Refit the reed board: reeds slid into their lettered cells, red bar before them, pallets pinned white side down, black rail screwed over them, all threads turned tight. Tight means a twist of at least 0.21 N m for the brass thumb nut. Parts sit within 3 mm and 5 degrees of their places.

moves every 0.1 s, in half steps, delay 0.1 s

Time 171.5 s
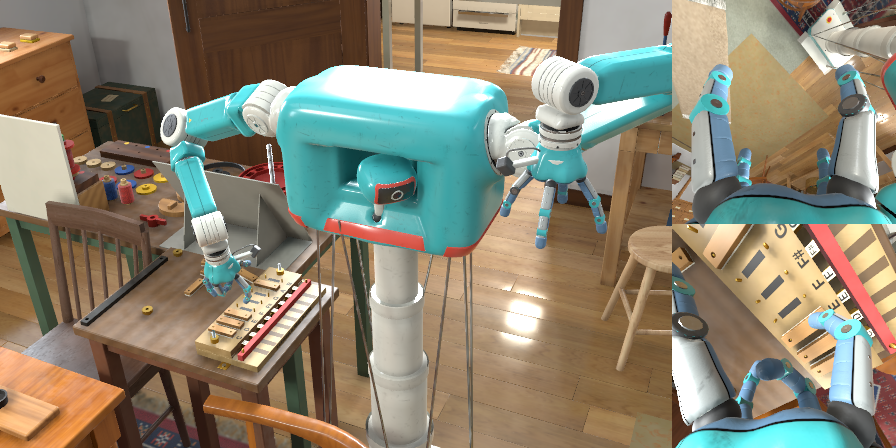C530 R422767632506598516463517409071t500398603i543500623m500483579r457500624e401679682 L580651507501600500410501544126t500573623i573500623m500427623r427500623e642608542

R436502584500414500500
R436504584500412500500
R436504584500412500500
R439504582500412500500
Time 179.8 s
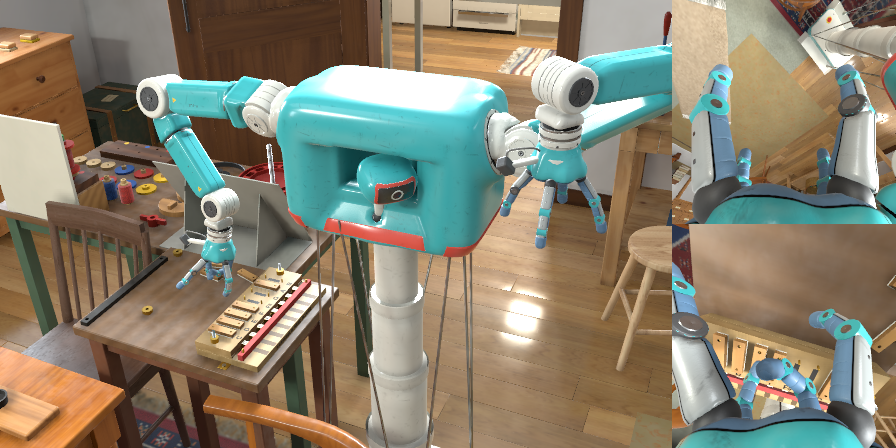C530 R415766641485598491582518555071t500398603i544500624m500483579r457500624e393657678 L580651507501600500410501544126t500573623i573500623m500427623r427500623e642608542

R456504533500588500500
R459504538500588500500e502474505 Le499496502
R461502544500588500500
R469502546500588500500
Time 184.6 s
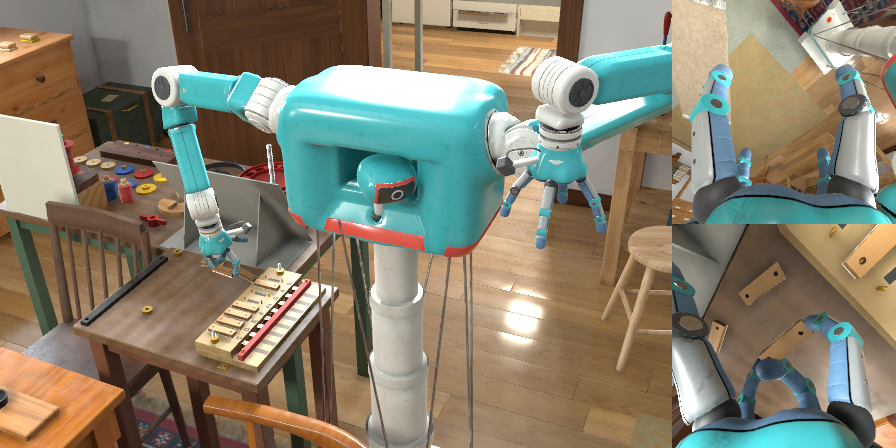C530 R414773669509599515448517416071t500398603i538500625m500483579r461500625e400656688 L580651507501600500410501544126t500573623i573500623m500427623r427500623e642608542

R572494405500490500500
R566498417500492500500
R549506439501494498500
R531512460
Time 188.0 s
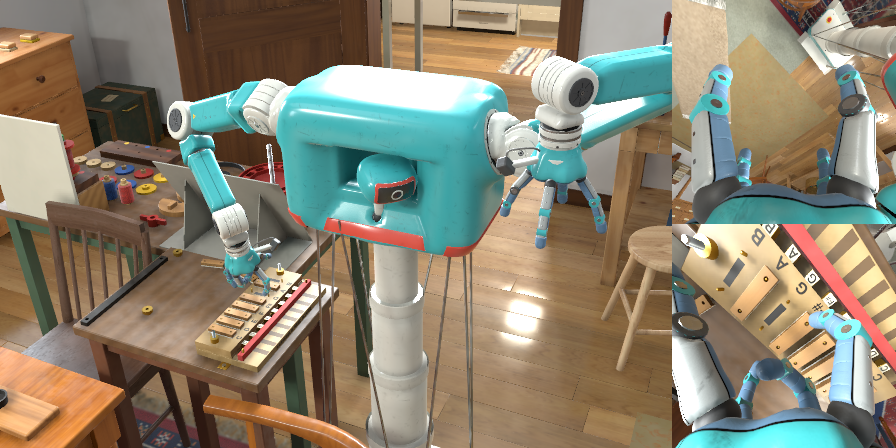C530 R434769643508598516457517412071t500398603i543500623m500483579r457500623e404676688 L580651507501600500410501544126t500573623i573500623m500427623r427500623e642608542

R448496586505492498500
R441502596505490498500
R441504596508490496500
R440504598508490496500
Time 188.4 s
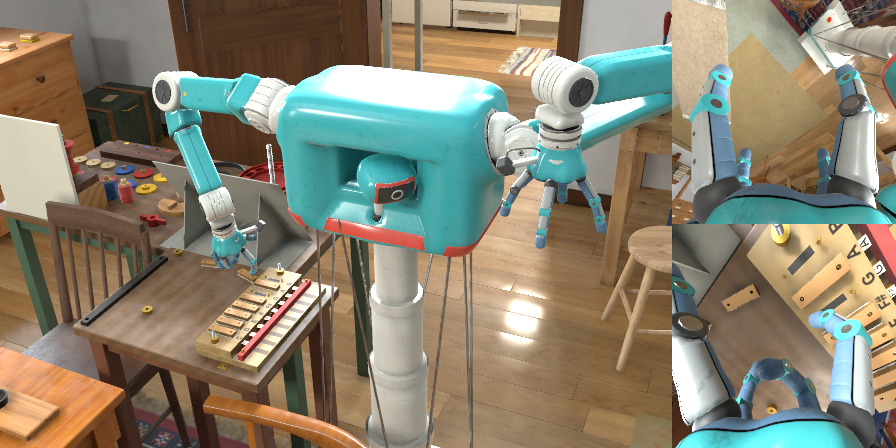C530 R425767658508598518460520410071t500398603i543500623m500483579r457500623e399656687 L580651507501600500410501544126t500573623i573500623m500427623r427500623e642608542

R440502598508490496500
R441502600507490498500
R442504596507490498500
R448510586507490498500
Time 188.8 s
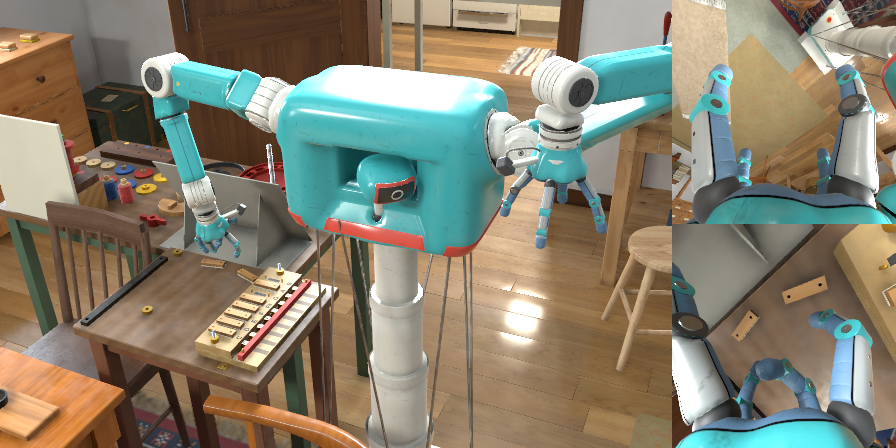C530 R412767679509597524468526409071t500398603i543500623m500483579r457500623e396646683 L580651507501600500410501544126t500573623i573500623m500427623r427500623e642608542

R454520571507492498500
R471544547507494498500
R482564526
R494562511
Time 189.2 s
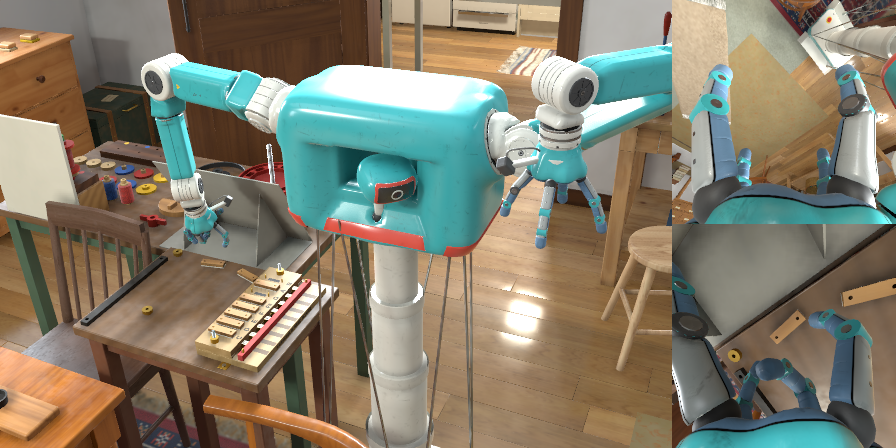C530 R401771697508595530475531408071t500398603i543500623m500483579r457500623e397649684 L580651507501600500410501544126t500573623i573500623m500427623r427500623e642608542

R499546504500498500500
R500524500
hold
R501504498
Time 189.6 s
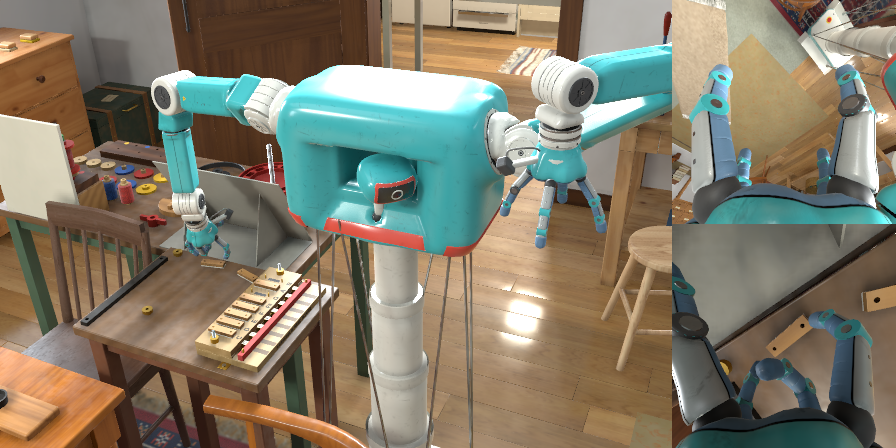C530 R400781699508595531476532408071t500398603i543500623m500483579r457500623e399659687 L580651507501600500410501544126t500573623i573500623m500427623r427500623e642608542

hold
R500504500
R501514503
R501528503502500501500
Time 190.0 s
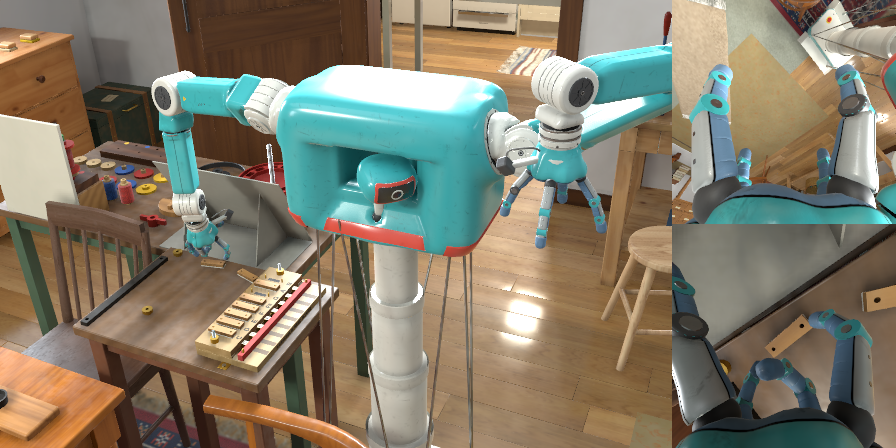C530 R400781699508595531476532408071t500398603i543500623m500483579r457500623e399660687 L580651507501600500410501544126t500573623i573500623m500427623r427500623e642608542

R501530503
R502526501
R500516500
hold
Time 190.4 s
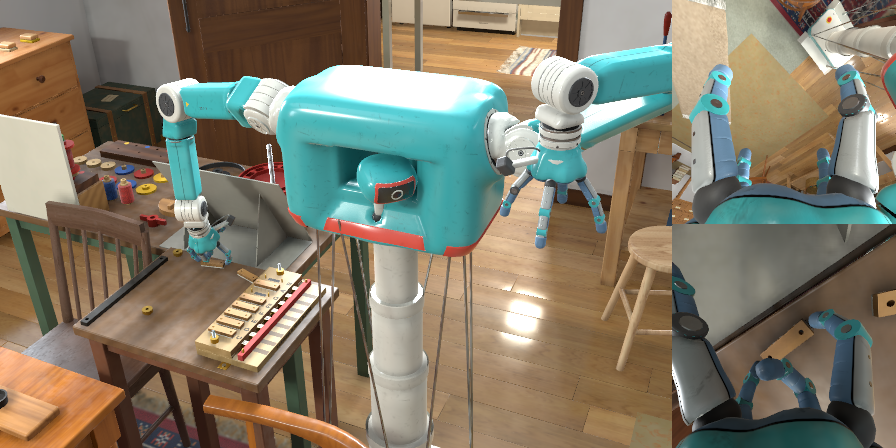C530 R400786699508595531476532409071t500398603i543500623m500483579r457500623e401665688 L580651507501600500410501544126t500573623i573500623m500427623r427500623e642608542

hold
hold
Ri486500500r513500500
hold
Ri486500500r513500500
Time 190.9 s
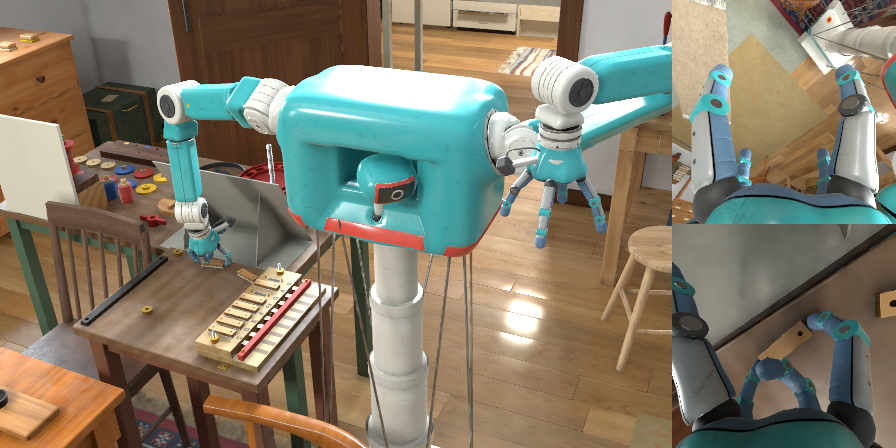C530 R400787699508595531476532409071t500398603i541500624m500483579r458500623e401666688 L580651507501600500410501544126t500573623i573500623m500427623r427500623e642608542

Ri485500498r515500499
Ri485500498r515500498
hold
Ri485500497
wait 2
R503482497
R508460488
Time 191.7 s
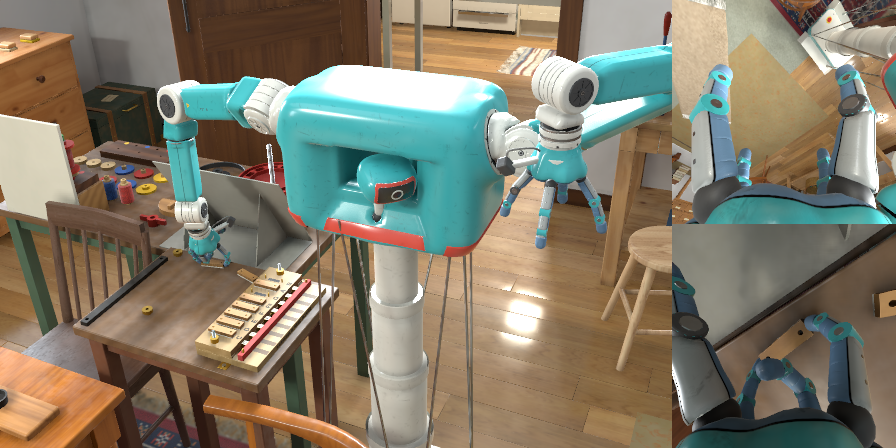C530 R400787699508595531476532409071t500398603i538500625m500483579r461500625e401665688 L580651507501600500410501544126t500573623i573500623m500427623r427500623e642608542

R525448464500504500500
R545448440500508500500
R558462421500510500500
R568476411501510498500
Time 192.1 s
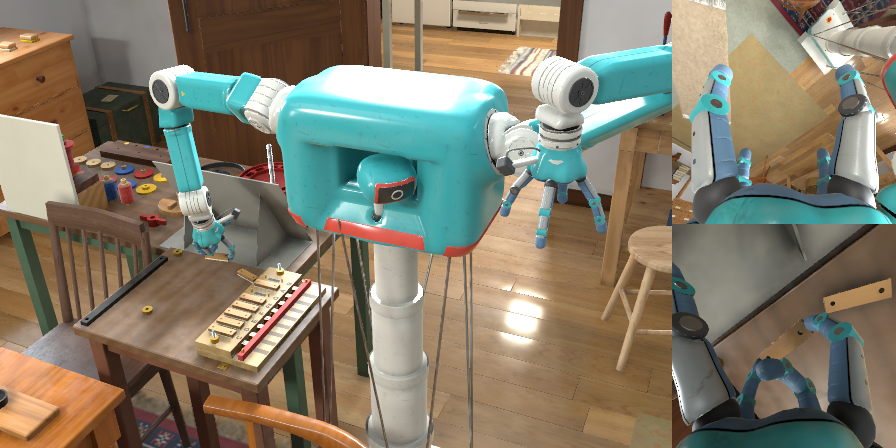C530 R408775689509595531472533410071t500398603i538500625m500483579r461500625e399656686 L580651507501600500410501544126t500573623i573500623m500427623r427500623e642608542

R571488407501512498500
R570492404500512500500
R570494404500512500500
R570494406500512500500
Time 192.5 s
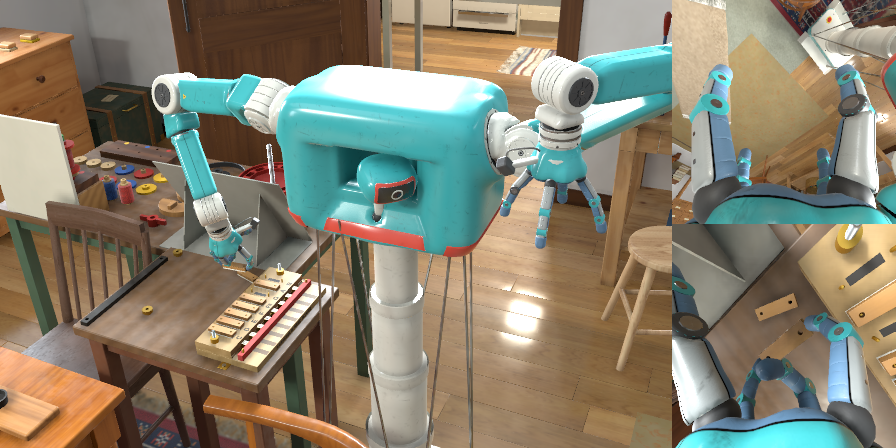C530 R421772672512594531466533412071t500398603i538500625m500483579r461500625e399659687 L580651507501600500410501544126t500573623i573500623m500427623r427500623e642608542

R565498413498510499500
R559502423498508499500
R543506445
R527510465
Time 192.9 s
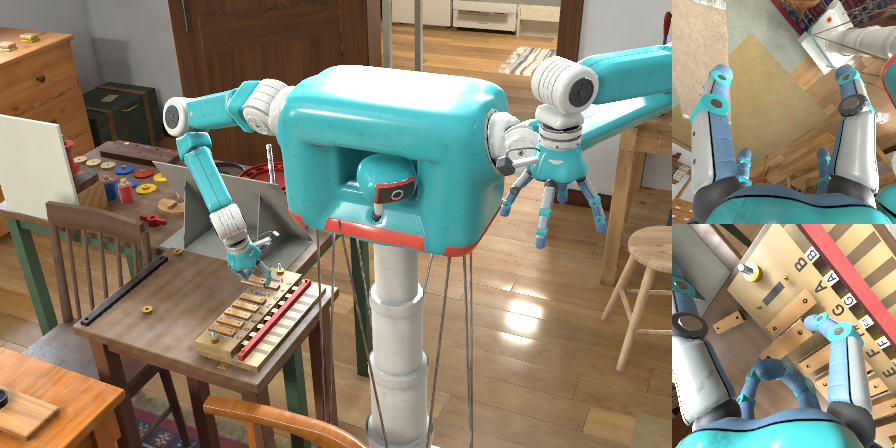C530 R437771651514595529459532415071t500398603i538500625m500483579r461500625e403675687 L580651507501600500410501544126t500573623i573500623m500427623r427500623e642608542

R512510483
hold
R500504500
hold
hold
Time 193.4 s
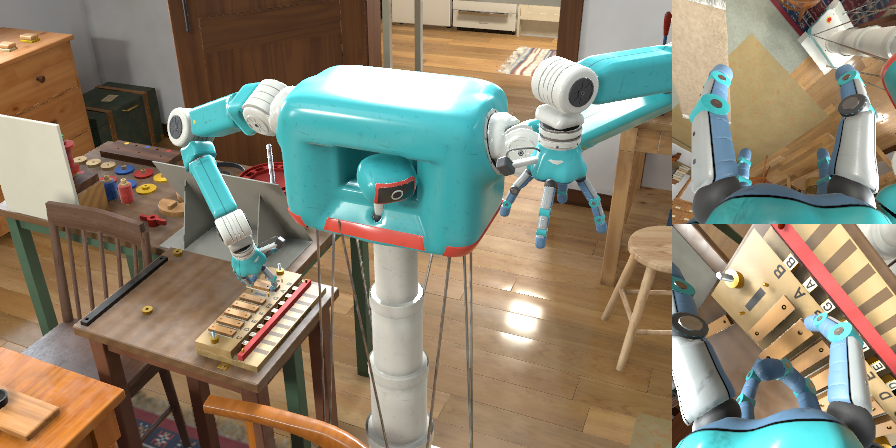C530 R439772648514595529459532415071t500398603i538500625m500483579r461500625e405681685 L580651507501600500410501544126t500573623i573500623m500427623r427500623e642608542

R500504500
R499506497502502501500
R499510497
R500512500
R500514500
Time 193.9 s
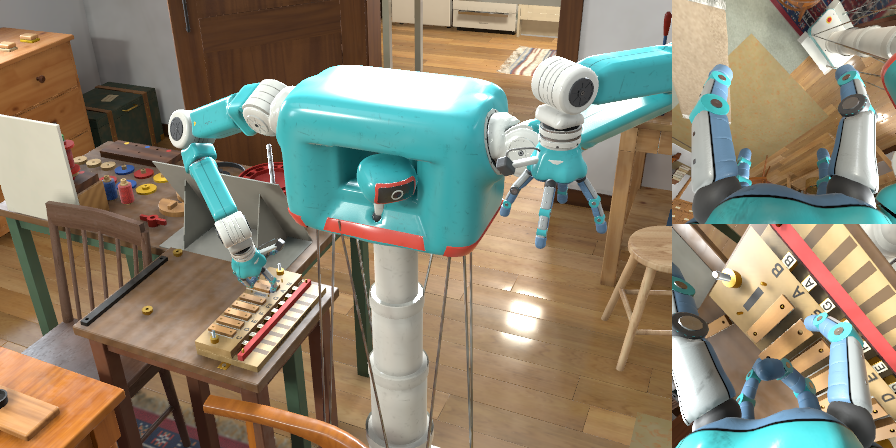C530 R439773648514594530458533416071t500398603i538500625m500483579r461500625e405682685 L580651507501600500410501544126t500573623i573500623m500427623r427500623e642608542

R501514498
R500514500
R500512500
R500508500
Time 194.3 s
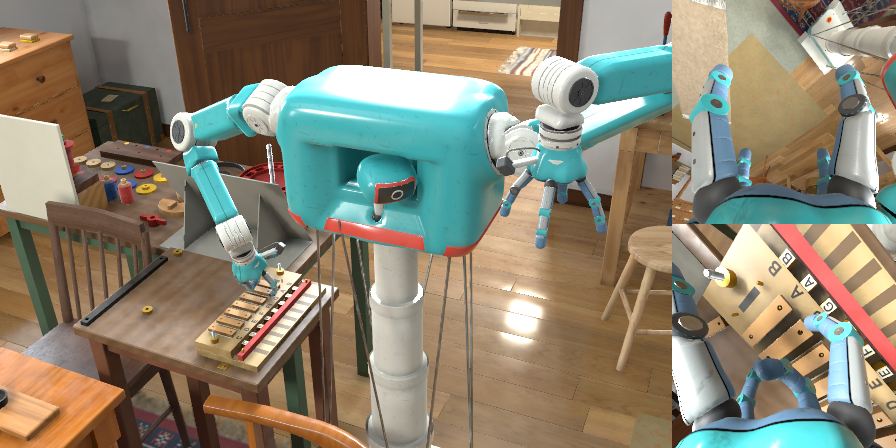C530 R439775648514594530458533416071t500398603i538500625m500483579r461500625e406684685 L580651507501600500410501544126t500573623i573500623m500427623r427500623e642608542

hold
hold
Ri504500500r495500500
Ri507500500r492500500
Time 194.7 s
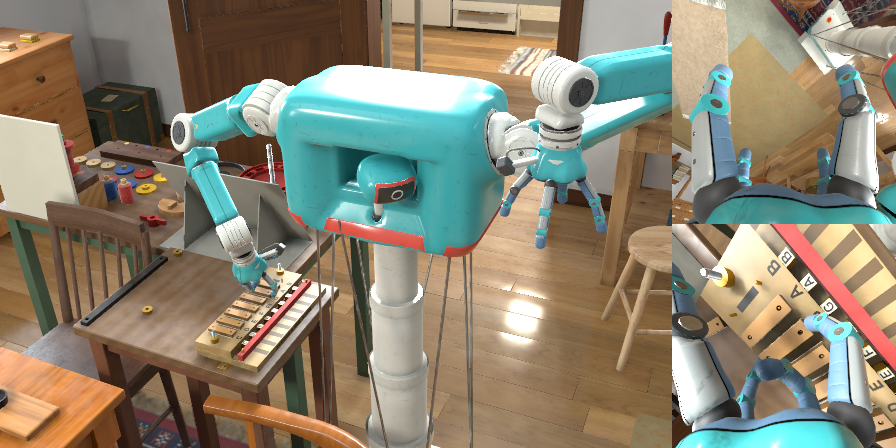C530 R439776647514594530458533415071t500398603i538500625m500483579r461500625e406685685 L580651507501600500410501544126t500573623i573500623m500427623r427500623e642608542

Ri510500500r490500500
Ri507500500r494500500
Ri501500499r500500499
Ri497500499r504500499
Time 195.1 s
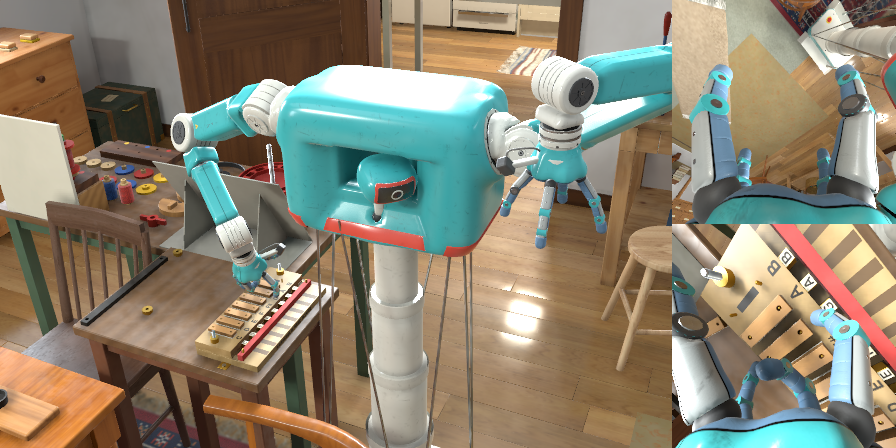C530 R439776647514594530458533416071t500398603i546500625m500483579r453500625e406685685 L580651507501600500410501544126t500573623i573500623m500427623r427500623e642608542

Ri497500499r504500499
Ri498500499r502500499
Rr501500499
Ri500500499
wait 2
R499480504
R494458511
R486456533501502498500
